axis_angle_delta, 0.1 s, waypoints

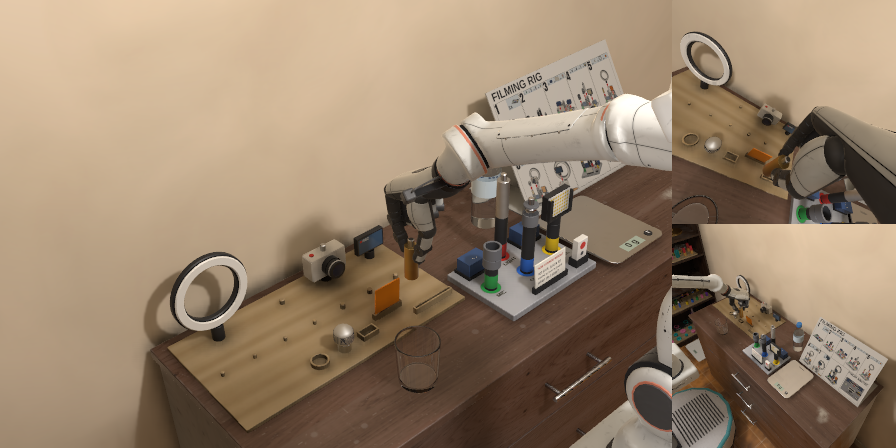R 587 10 987, 1 1 -100, 99 -12 0, 8, tips 22 46 176, 22 87 178, 10 64 89, -15 60 80, -31 60 72. Base. Camera -320 829 1862, 67 -49 -55, -62 -78 -7

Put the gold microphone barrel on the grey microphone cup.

position: -1.3 -7.7 1.0; rotation: -0.47 0.13 0.88 1.5; gripper: 0.0; thumb: 0.2 2.1 -0.6; index: 0.3 -2.0 -0.7; middle: 0.0 0.0 0.0; ring: 0.0 0.0 0.1; little: 0.1 0.0 0.0
base: 0.0 0.0 0.0
